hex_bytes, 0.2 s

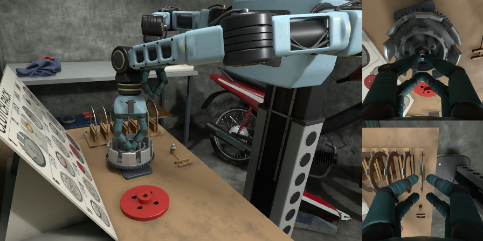R -91 245 885, 0 100 0, 87 0 49, 12, tips 19 -14 131, 19 14 131, -19 14 131, -19 -14 131. L -119 320 619, 3 99 -15, 97 1 23, 4, tips 19 10 131, 19 -10 131, -19 -5 130, -19 5 130. Base. Camera 391, 2 37 93, 100 -6 0

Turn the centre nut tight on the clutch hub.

800800800800800800E2E8008008008008008008008008008008008007FE7FD7FA8057F4805FFF800800800800800800800800800800800800800800800
